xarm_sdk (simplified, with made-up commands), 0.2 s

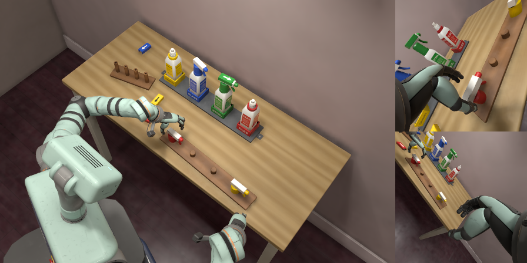R 429 -258 307, 0 0 -100, 87 50 0, 40, tips 12 13 105, 20 65 106, 6 66 105. L 499 250 88, 0 0 -100, -99 15 0, 62, tips 13 -2 104, 20 -76 105, 6 -77 105. Base. Camera 169 -486 1385, 27 45 -85, 86 -51 0
right.set_servo_cartesian([428.8, -257.7, 306.8, -179.8, -0.1, 120.1])
right.set_gripper_position(426)
right.move_thumb(12.4, 12.6, 104.8)
right.move_index(20.5, 65.4, 105.5)
right.move_middle(5.7, 65.8, 105.5)
left.set_servo_cartesian([499.3, 249.7, 88.2, -179.9, 0.0, -98.4])
left.set_gripper_position(651)
left.move_thumb(12.8, -2.3, 104.2)
left.move_index(20.3, -76.5, 105.3)
left.move_middle(5.7, -76.7, 104.8)
base.move(0.0, 0.0, 0.0)

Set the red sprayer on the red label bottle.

right.set_servo_cartesian([428.9, -257.6, 306.8, -179.9, 0.0, 120.1])
right.set_gripper_position(427)
right.move_thumb(12.5, 12.4, 104.8)
right.move_index(20.4, 65.4, 105.5)
right.move_middle(5.7, 65.9, 105.5)
left.set_servo_cartesian([498.8, 251.1, 77.7, -179.9, 0.0, -98.4])
left.set_gripper_position(554)
left.move_thumb(12.8, -9.3, 104.2)
left.move_index(20.3, -70.5, 105.3)
left.move_middle(5.7, -70.7, 104.8)
base.move(-0.1, -0.1, 0.0)
